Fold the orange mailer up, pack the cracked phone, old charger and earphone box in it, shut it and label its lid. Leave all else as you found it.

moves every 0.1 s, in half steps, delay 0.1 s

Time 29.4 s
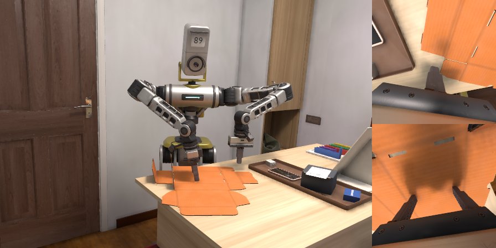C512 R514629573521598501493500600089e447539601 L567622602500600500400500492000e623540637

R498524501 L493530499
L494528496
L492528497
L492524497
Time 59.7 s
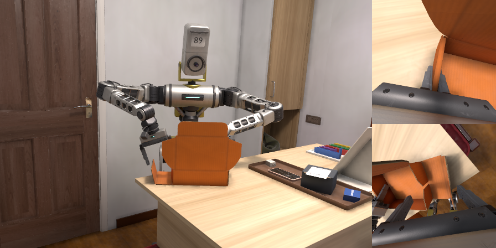C512 R478615570531595501405531497110e409544615 L545627565502581441400500497009e609562623

R524568500498498521500
R517548499498500521500
R512536501500500524500
R511530500499500527500
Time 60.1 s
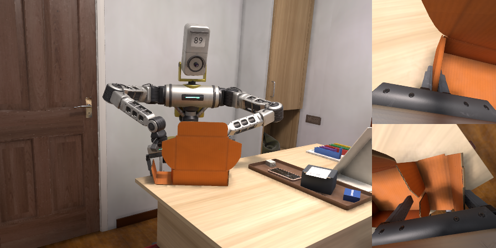C512 R482627570515599501401515496110e419545608 L545627565502581441400500496009e609562623

R517518499497500519500
R522504499
R514490498500502496500
R513474501501500488500
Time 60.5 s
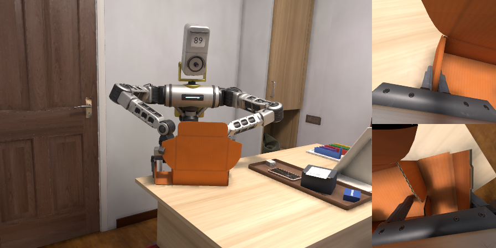C512 R484628570507600500400507497110e425545605 L546627565502581441400500496009e609562623

R514464502502500484500
R516458502500500480500
R521458502501500478500
R518462501502498479500
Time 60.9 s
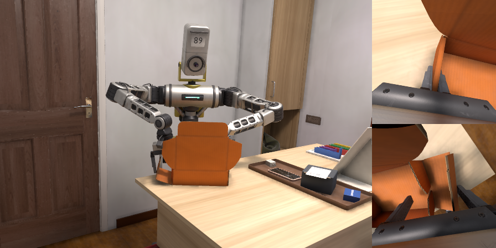C512 R485621570516599500401516497110e421543607 L546627565502581441400500496009e609562623

R496488500503498481500
R471516500502500486500e462516519
R471538500500500491500e473516514
R488544499
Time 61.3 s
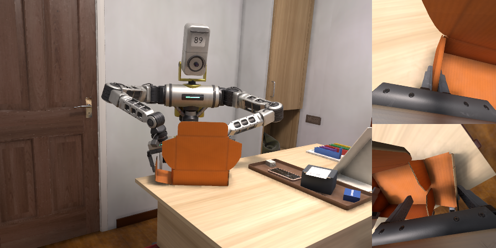C512 R483621570527596501404527496110e415545611 L546627565502580441400500496009e609562623

R499530498
hold
hold
hold
hold
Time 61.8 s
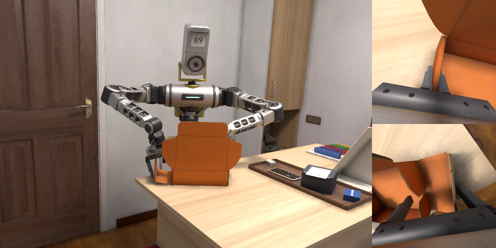C512 R482626570528596501404528496110e414547611 L546627565502581441400500496009e609562623

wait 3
R508500494501502497500
R515496489500502496500
R514488492501500487500
R507478497501500478500
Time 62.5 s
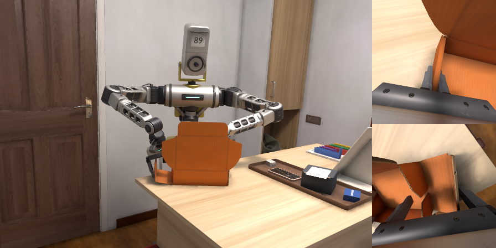C512 R484625569530595501405530497110e414548611 L546627565502581441400500496009e609562623

R504466500502500471500
R511456500501500469500
R522450499501500469500
R530452500500500471500
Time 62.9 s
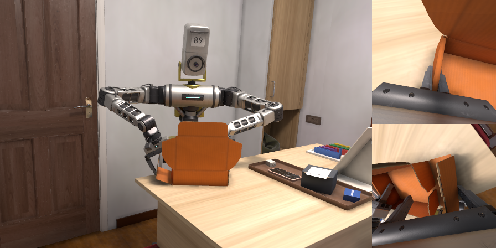C512 R485617568550587501413550497110e407551616 L546627565502581441400500496009e609562623

R538458501501500473500
R538466501502500475500
R538478501502500484500
R533488501500500491476
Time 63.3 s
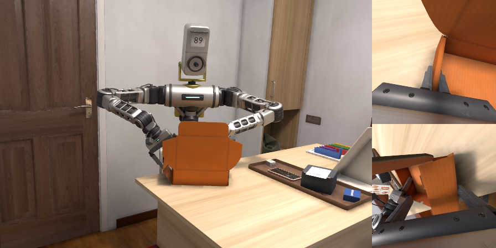C512 R492608569565576502424565498110e406553616 L546627565502581441400500496009e609562623

R520502500
R502514499499500498460
R486522498499500503469
R492522501500500509492e503490497
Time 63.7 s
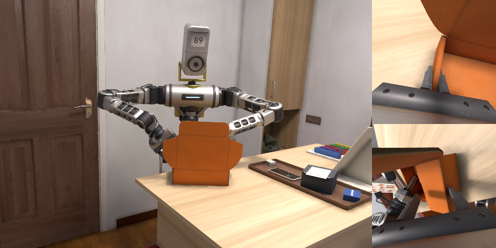C512 R494609568566575501425566498058e407554616 L546627565502581441400499496009e609562623

R495530498493500529500
R499532494484502549494
R500534489475504557500 L502510495
R500538485468508556494 L502510495494500501500
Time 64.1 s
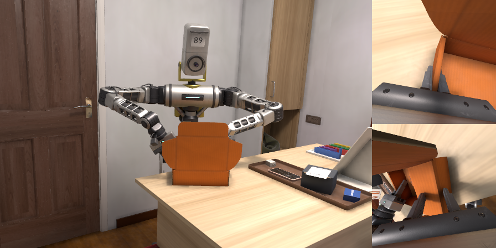C512 R493615568545589494411545494045e414545611 L546627565503580441400500496009e609562623

R496536482464510547500
R496534482462510537490
R492532482460510529492
R494532483461508522490
